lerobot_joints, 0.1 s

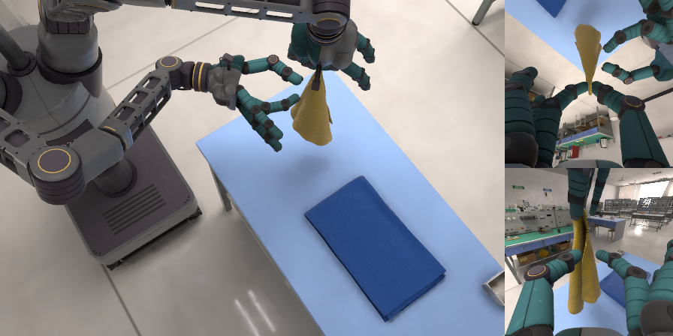R joints -17 93 52 107 -6 -76 19, 522 611 1211, 67 74 -2, 74 -67 0, 31, tips 0 -31 231, 37 164 207, 0 28 235, -37 164 206. L joints -19 42 -83 77 15 76 -7, 551 679 1312, -20 18 -96, -70 -71 1, 0, tips 0 17 232, 37 -124 232, 0 -11 235, -37 -124 232. Torso joints 213. Camera 1093 176 2396, -34 17 -93, 54 84 -5
{"right_j1.pos": -16.6, "right_j2.pos": 92.6, "right_j3.pos": 52.0, "right_j4.pos": 106.9, "right_j5.pos": -6.2, "right_j6.pos": -75.9, "right_j7.pos": 19.0, "right_grip.pos": 15, "right_thumb_x.pos": 0.0, "right_thumb_y.pos": -30.7, "right_thumb_z.pos": 231.4, "right_index_x.pos": 36.8, "right_index_y.pos": 164.0, "right_index_z.pos": 206.5, "right_middle_x.pos": 0.0, "right_middle_y.pos": 28.1, "right_middle_z.pos": 234.7, "right_ring_x.pos": -36.8, "right_ring_y.pos": 164.2, "right_ring_z.pos": 206.4, "left_j1.pos": -18.8, "left_j2.pos": 41.9, "left_j3.pos": -82.6, "left_j4.pos": 76.9, "left_j5.pos": 15.1, "left_j6.pos": 75.9, "left_j7.pos": -7.5, "left_grip.pos": 0, "left_thumb_x.pos": 0.0, "left_thumb_y.pos": 17.0, "left_thumb_z.pos": 232.3, "left_index_x.pos": 36.8, "left_index_y.pos": -124.2, "left_index_z.pos": 232.1, "left_middle_x.pos": 0.0, "left_middle_y.pos": -10.7, "left_middle_z.pos": 235.1, "left_ring_x.pos": -36.8, "left_ring_y.pos": -123.8, "left_ring_z.pos": 232.1, "t1.pos": 212.6}

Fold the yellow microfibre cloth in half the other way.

{"right_j1.pos": -16.5, "right_j2.pos": 92.6, "right_j3.pos": 52.0, "right_j4.pos": 106.9, "right_j5.pos": -6.2, "right_j6.pos": -75.9, "right_j7.pos": 19.1, "right_grip.pos": 16, "right_thumb_x.pos": 0.0, "right_thumb_y.pos": -31.3, "right_thumb_z.pos": 231.6, "right_index_x.pos": 36.9, "right_index_y.pos": 163.8, "right_index_z.pos": 206.6, "right_middle_x.pos": 0.0, "right_middle_y.pos": 28.6, "right_middle_z.pos": 234.8, "right_ring_x.pos": -36.9, "right_ring_y.pos": 164.1, "right_ring_z.pos": 206.6, "left_j1.pos": -18.8, "left_j2.pos": 41.9, "left_j3.pos": -82.6, "left_j4.pos": 76.9, "left_j5.pos": 15.1, "left_j6.pos": 76.0, "left_j7.pos": -7.5, "left_grip.pos": 0, "left_thumb_x.pos": 0.0, "left_thumb_y.pos": 0.0, "left_thumb_z.pos": 224.7, "left_index_x.pos": 36.9, "left_index_y.pos": -124.8, "left_index_z.pos": 232.0, "left_middle_x.pos": 0.0, "left_middle_y.pos": 16.5, "left_middle_z.pos": 221.8, "left_ring_x.pos": -36.9, "left_ring_y.pos": -124.2, "left_ring_z.pos": 232.3, "t1.pos": 212.6}
